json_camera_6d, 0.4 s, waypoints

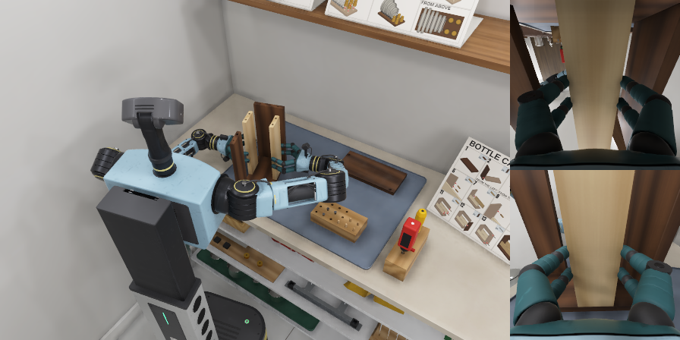R 89 -54 1704, -92 -21 32, 37 -68 64, 62, tips 19 -39 130, 19 40 131, -19 40 131, -19 -39 131. L -21 -78 1741, 93 21 -31, 37 -68 63, 62, tips 19 39 130, 19 -40 131, -19 -40 131, -19 39 131. Base. Camera 1291, -8 -70 -71
{"right": {"position": [0.089, -0.054, 1.704], "rotation": [-0.084, -0.707, -0.702, 0.372, -0.676, 0.636], "gripper": 0.062, "thumb": [0.019, -0.039, 0.130], "index": [0.019, 0.040, 0.131], "middle": [-0.019, 0.040, 0.131], "ring": [-0.019, -0.039, 0.131]}, "left": {"position": [-0.021, -0.078, 1.741], "rotation": [0.080, 0.702, 0.708, 0.370, -0.680, 0.632], "gripper": 0.062, "thumb": [0.019, 0.039, 0.130], "index": [0.019, -0.040, 0.131], "middle": [-0.019, -0.040, 0.131], "ring": [-0.019, 0.039, 0.131]}, "base": [0.000, 0.000, 0.000]}

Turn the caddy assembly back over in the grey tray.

{"right": {"position": [0.089, -0.052, 1.705], "rotation": [-0.085, -0.707, -0.702, 0.371, -0.677, 0.636], "gripper": 0.076, "thumb": [0.019, -0.049, 0.130], "index": [0.019, 0.049, 0.131], "middle": [-0.019, 0.049, 0.131], "ring": [-0.019, -0.049, 0.131]}, "left": {"position": [-0.022, -0.078, 1.742], "rotation": [0.078, 0.699, 0.711, 0.371, -0.682, 0.630], "gripper": 0.048, "thumb": [0.019, -0.001, 0.117], "index": [0.019, 0.017, 0.104], "middle": [-0.019, 0.017, 0.104], "ring": [-0.019, -0.016, 0.106]}, "base": [0.000, 0.000, 0.000]}
